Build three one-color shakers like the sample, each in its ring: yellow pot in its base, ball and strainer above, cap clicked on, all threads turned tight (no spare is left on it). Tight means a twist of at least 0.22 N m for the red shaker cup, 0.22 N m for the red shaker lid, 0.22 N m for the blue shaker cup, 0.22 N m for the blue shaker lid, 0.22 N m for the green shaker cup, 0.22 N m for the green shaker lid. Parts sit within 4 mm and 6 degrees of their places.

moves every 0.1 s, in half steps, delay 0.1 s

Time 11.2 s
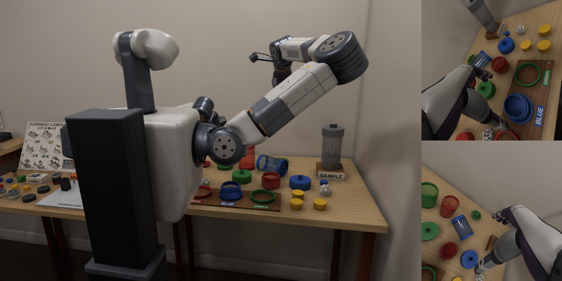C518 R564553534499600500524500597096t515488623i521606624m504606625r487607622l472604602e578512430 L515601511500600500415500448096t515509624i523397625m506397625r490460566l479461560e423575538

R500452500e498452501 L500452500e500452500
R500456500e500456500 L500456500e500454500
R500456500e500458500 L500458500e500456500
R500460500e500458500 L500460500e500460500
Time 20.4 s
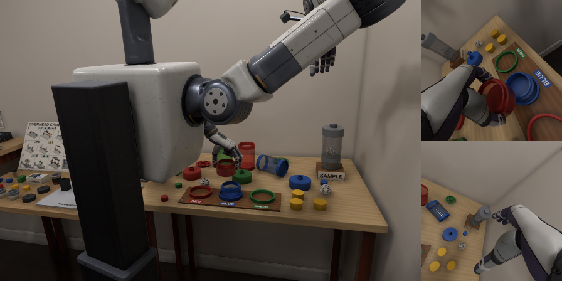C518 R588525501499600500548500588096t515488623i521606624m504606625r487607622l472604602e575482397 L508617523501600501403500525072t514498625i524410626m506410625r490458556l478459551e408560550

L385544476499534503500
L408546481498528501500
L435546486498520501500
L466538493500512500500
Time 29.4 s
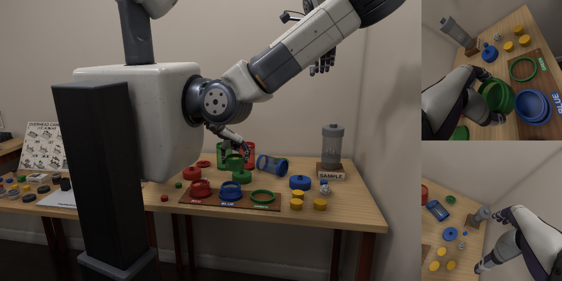C518 R588525501500600500548500588096t515488623i521606624m504606625r487607622l472604602e575482397 L522612520500600500400500492072t515496625i524409626m506409625r490458556l478459551e417559550

L591552428500508500500
L582554434
L568552447501506497500
L546548464
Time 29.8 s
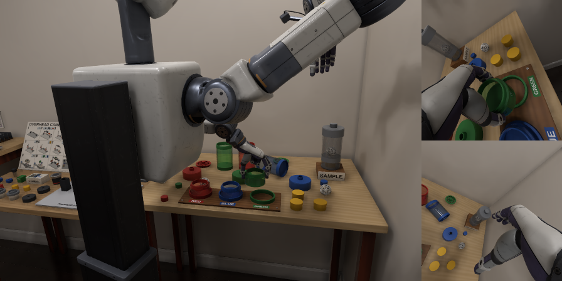C518 R588525501500600500548500588096t515488623i521606624m504606625r487607622l472604602e575482397 L539622506499600500400499496072t515496625i524409626m506409625r490458556l478459551e438567542

L524538483
L509524495
hold
hold
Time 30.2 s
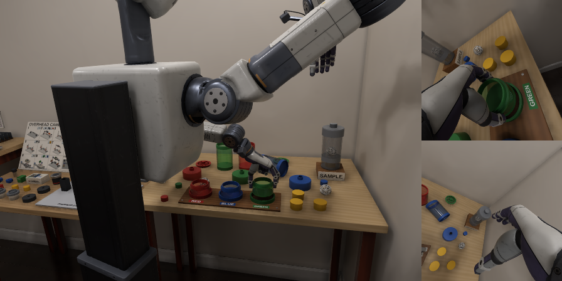C518 R588525502500600500548500588096t515488623i521606624m504606625r487607622l472604602e575482397 L544629503500600500400500498072t515496625i524409626m506409625r490458556l478459551e444572536

hold
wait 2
L498506501
L498512501e503498501
L498524501
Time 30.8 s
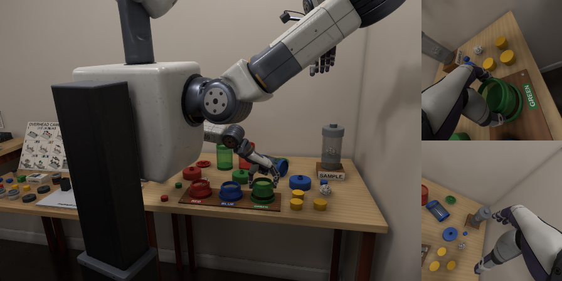C518 R588525501499600500548500588096t515488623i521606624m504606625r487607622l472604602e575482397 L544630503500600500400500498072t515496625i524409626m506409625r490458556l478459551e444572536

L500528500
L500526500
L500516500
L500508500
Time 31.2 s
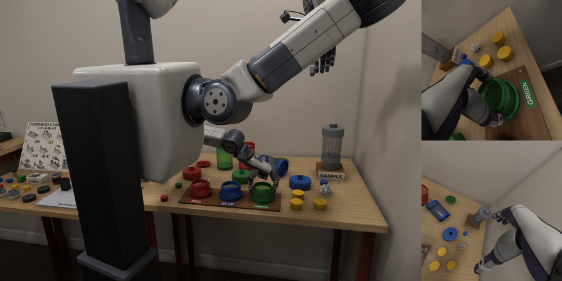C518 R588525501499600500548500588096t515488623i521606624m504606625r487607622l472604602e575482397 L544635503500600500400500498072t515496625i524409626m506409625r490458556l478459551e444574536

hold
hold
L500502500
Ri501500500r500492501l500499501 Lt503474498r500499499
Ri502500500m501500500r500462496l502480507
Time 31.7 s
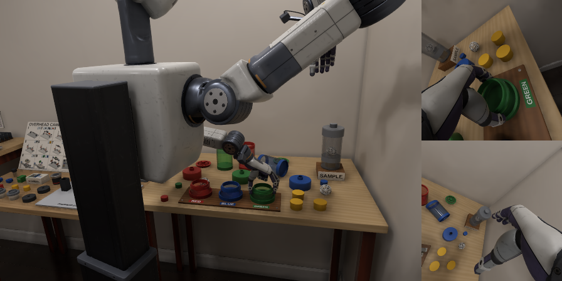C518 R588525501499600500548500588096t515488623i521606624m504606625r487606622l472604602e575482397 L544635503500600500400500498072t515496625i524409626m506409625r490458556l478459551e444574535

Rm502500500r502438471l505448498
Ri502500500m502500500r502448450l507438471
Rr503475452l505460452
hold
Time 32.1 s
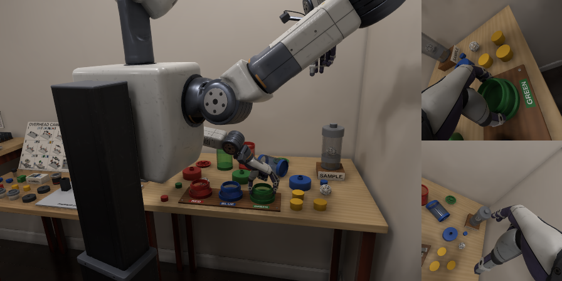C518 R588525501499600500548500588096t515488623i524605624m506606625r490541583l478542588e575482397 L544635503500600500400500498072t515496625i524409626m506409625r490457556l478459551e444574535

Rl500501483
Rl501500498
R501508497t500511501i500485501m500488500r500501499l500501498 Lt501487500i499506500m500507500
R502522493500498500500t500512501 L500500500t499500500i500501500m500501500
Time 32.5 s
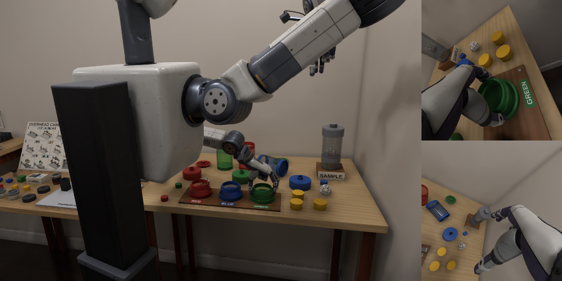C518 R588525501500600500548500588096t515488623i524605625m506606625r490540567l479538562e575482397 L544635503500600500400500498072t515496625i524409625m506409625r490457556l478459551e444574535

R503548486500496500500t500514501i500488500m500488500 Lt500502500i500498500m500498500
R507576478500494500500t500512500m500489500 Lt500504500i500496500m500496500
R509598471500492500500t500505500i500495500m500495500 Lt500510500i500490500m500489500r500501502l500501501
R510610469500490500500t500504500m500495500 Lt500511499i500490500m500490500r500502506l501503503
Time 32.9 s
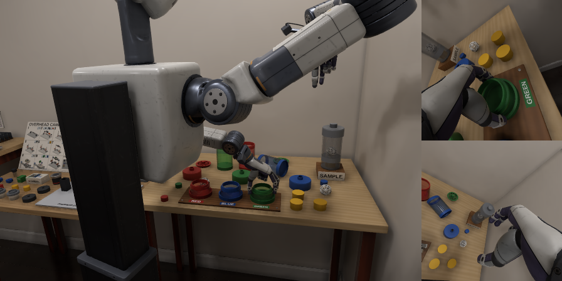C518 R589536498500600500545500589068t515506625i524589625m506589625r490541566l478540560e577487394 L544635503500600500400500498080t515500625i524405625m506405625r490457556l478459551e444574535

R509618467500490500500t500504500m500498500 L500492500t500507499r500501504l501502505
R507618468500492500500t500512500i499496500m500495499r500500498l501500498 L500482500
R507618466500492500500t500503500i500498500m500498500r500499500l501500500 L496462506500498500500r500501505
R508616465500490500500t500497500i500501500 L485436512500494500500i500499500r500501505l500500502
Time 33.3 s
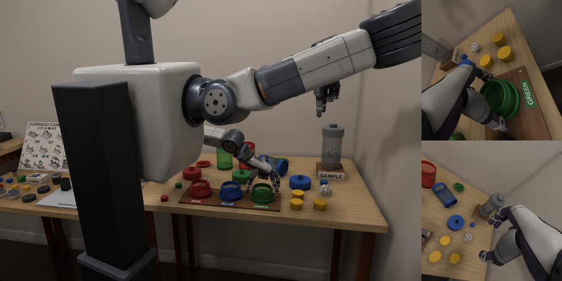C518 R591560491500600500540500592056t515513625i523584625m506585625r490541565l479540559e583501387 L544633503500600500400500498096t515510624i524398626m506396625r490459560l478461555e444573536

R509616467500490500500m500501500r500500501 L470414522500488500500
R509618471500490500500e507588474 L457400533500484500500r500500502l500500502e461452540
R504618477500490500500t500499500 L445396542500480500500e454446543
R501618485499492498500 L440394546500478500500l501500502
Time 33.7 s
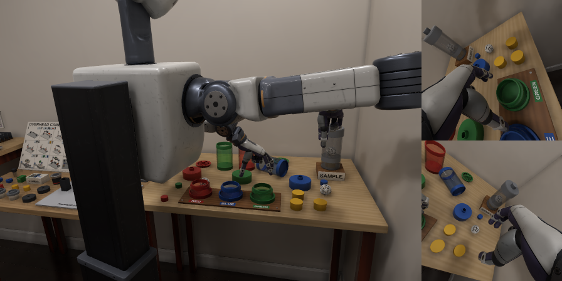C518 R593584485499600500533500594062t515508625i524585625m506585625r490540566l479540560e586521381 L537615508501600501401501489096t515510624i524397625m506396625r490460565l478461558e439567541

R502620493499492498500e497628492 L438394546498476501500
R501622497500492500500e489640493 L440394546498476501500
R501616502500490500500 L438394546500476500500
R500606500499492498500 L437400549501478502500
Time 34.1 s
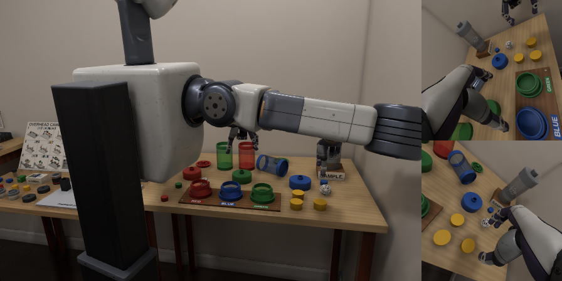C518 R593608484499600500527500596062t515508625i524586625m506585625r490540566l479540560e585543379 L525594517502600500404502472096t515510624i524397625m506396625r490460566l479461559e428556549

R500584500 L428414554500478500500
R498556501500498500500 L420438561500476500500e420462514
R500528500 L410464569500476500500e403472508
R500510500 L402484575500476500500e389480500
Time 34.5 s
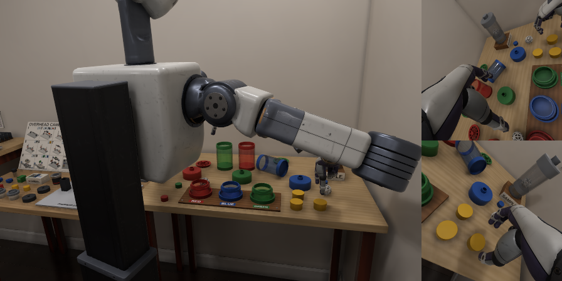C518 R593624484500600500524500597062t515508625i524586625m506585625r490540566l479540560e582558380 L510579529502600501410502457096t515510624i524397625m506396625r490460566l479461559e415547553

L397498578500478500500
L395500579500478500500
L395500579500478500500
L395500579501476502500
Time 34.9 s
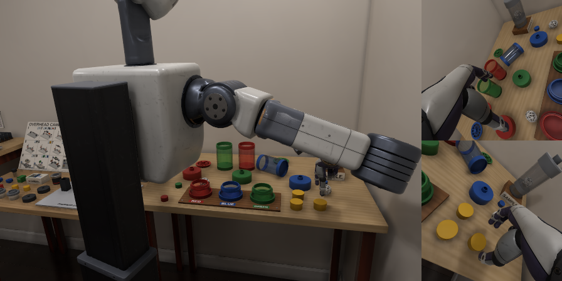C518 R593624484500600500524500597062t515508625i524586625m506585625r490540566l479540560e582559380 L489577545503600501418503443096t515510624i524397625m506396625r490460566l479461559e391545551

L398500576501476502500
L402500575502478499500e407480455
L417502565500482500500
L442500545500488500500
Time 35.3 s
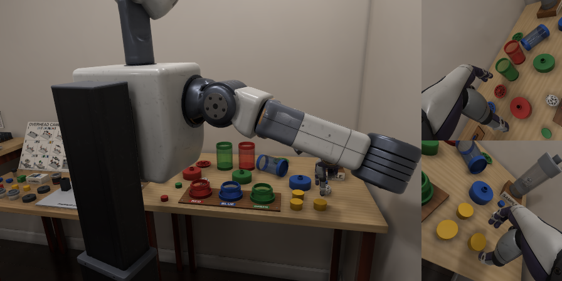C518 R593624484500600500524500597062t515508625i524586625m506585625r490540566l479540560e582559380 L469577560502600502428503431096t515510624i524397625m506396625r490460566l479461559e369543543

L467500525500492500500
L487500511
hold
hold
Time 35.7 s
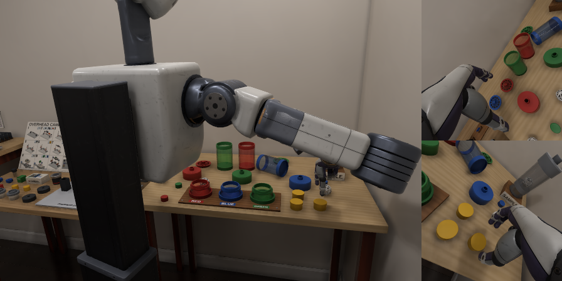C518 R593624484500600500524500597062t515508625i524586625m506585625r490540566l479540560e582559380 L463578565502600502431503428096t515510624i524397625m506396625r490460566l479461559e362541539

hold
R500514500
R502530499
R502550499
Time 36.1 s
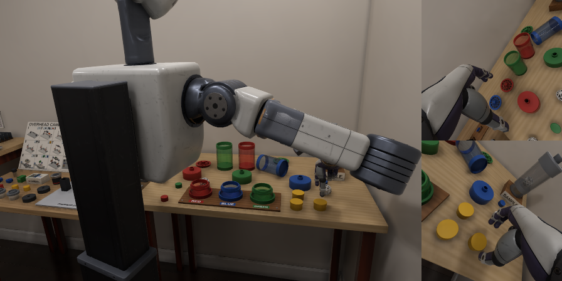C518 R593626484500600500524500597062t515508625i524586625m506585625r490540566l479540560e581559380 L463578565502600502431503428096t515510624i524397625m506396625r490460566l479461559e362541539

R502562499
R502556499
R500538500
R500518500
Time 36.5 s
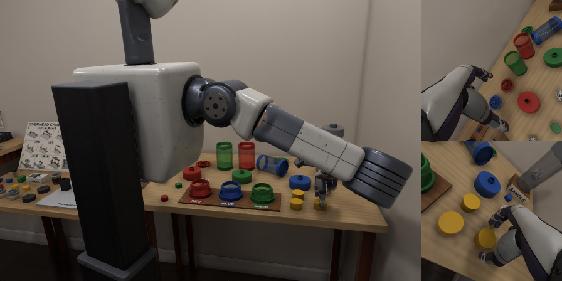C518 R593637483500600500524500597062t515508625i524586625m506585625r490540566l479540560e579567381 L463578565502600502431503428096t515510624i524397625m506396625r490460566l479461559e362541539

hold
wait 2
Rt500505500i500495500m500495500
hold
Ri500495500m500495500
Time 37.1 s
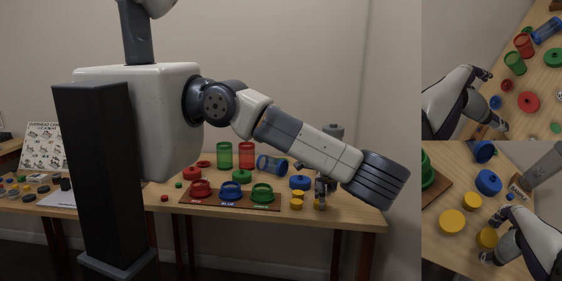C518 R593638483500600500524500597060t515509625i524584625m506584625r490540566l479540560e578568381 L463578565502600502431503428096t515510624i524397625m506396625r490460566l479461559e362541539

Rt500504500i500495500m500495500
Rt500504500i500495500m500495500
Rt500504500i500495500m500495500
Rt500504500i500495500m500496500
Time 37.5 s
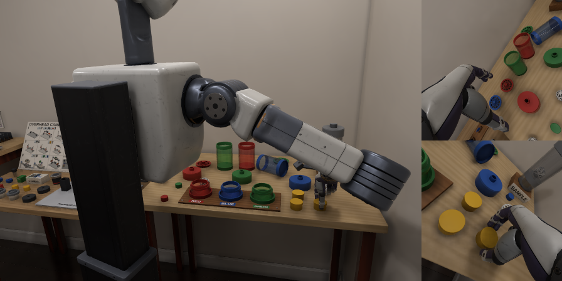C518 R593638483500600500524500597047t515515625i524577625m506577625r490540566l479540560e578568381 L463578565502600502431503428096t515510624i524397625m506396625r490460566l479461559e362541539

Rt500504500i500495500m500496500
Rt500499500i500498500m500496500
Rt500503500m500499500
Rt501509498i499497499m500498499r500500498l500500498
Rt501515498i499494499m500497499r500500497
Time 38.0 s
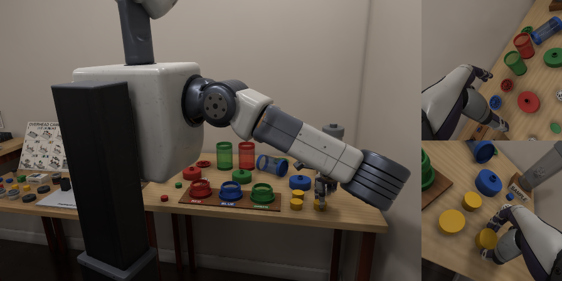C518 R593638483500600500524500597043t515516625i524573626m506573625r490540566l479540560e578568381 L463578565502600502431503428096t515510624i524397625m506396625r490460566l479461559e362541539

R500494500m500495499l500500497
R498484501t500513498i500492499m500493499r500500497
R489464504500494500500m500493498r500500497l501500498
R474444510500484500500r500500497l501501498
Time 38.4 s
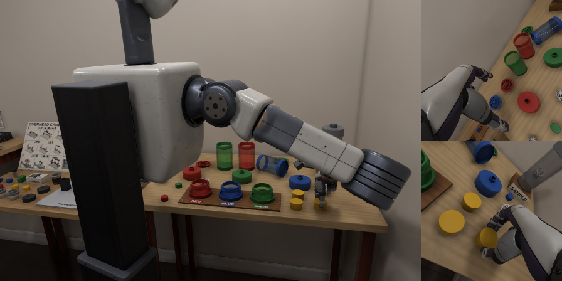C518 R593637483500600500524500597040t515519624i524574626m506574625r490540563l479540557e579567381 L463578565502600502431503428096t515510624i524397625m506396625r490460566l479461559e362541539

R452430520500474500500r500500497l500501498
R427428529500462500500
R409436536500454500500r500501497l500500498
R397452540500450500500
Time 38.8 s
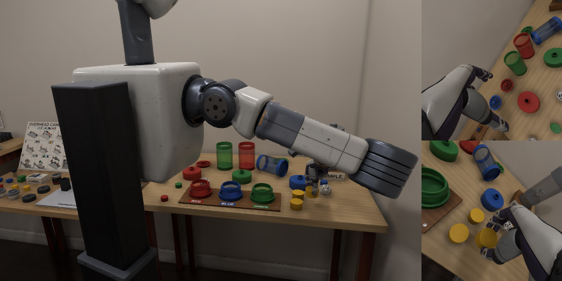C518 R584624487500600500507500600040t515518624i524573626m506573625r491540560l479541554e582562382 L463577565502600502431503428096t515510624i524397625m506396625r490460566l479461559e362541539

R390470543500450500500t501513498l500501498
R387486546500450500500r499501498l500501498
R389500545501452502500
R396510541501456502500
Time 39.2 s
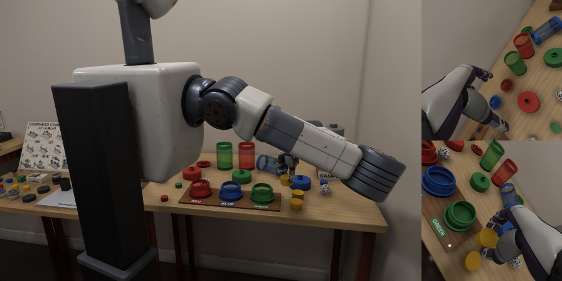C518 R562617496501600500472500596040t515518624i524573626m506573625r490541557l478541552e582570392 L463577565502600502431503428096t515510624i524397625m506396625r490460566l479461559e362541539

R418522532500466500500r500502499
R448538521500478500500
R474544510
R491540503501496502500
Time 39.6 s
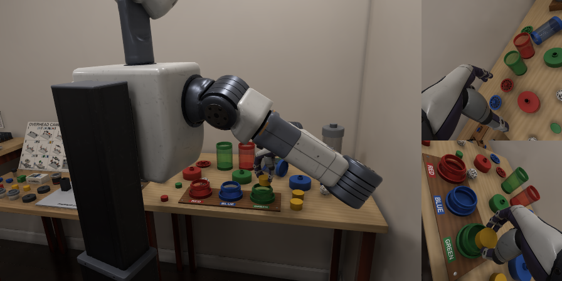C518 R545622502501600500450500586040t515518624i524573626m506573625r490543556l478542551e578580404 L463578565502600502431503428096t515510624i524397625m506396625r490460566l479461559e362541539

R498524501
R500512500
hold
hold
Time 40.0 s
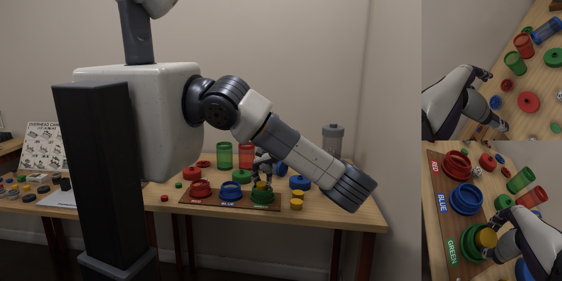C518 R544627503500600500448500585040t515518624i524573626m506573625r490543555l478542551e577583404 L463577565502600502431503428096t515510624i524397625m506396625r490460566l479461559e362541539

hold
R500498500t501507499i499496499m500497499
R500496500t500501500i500499500m500499500
Rt500498500i500502500m500502500
Rt500496500i500504500m500504500
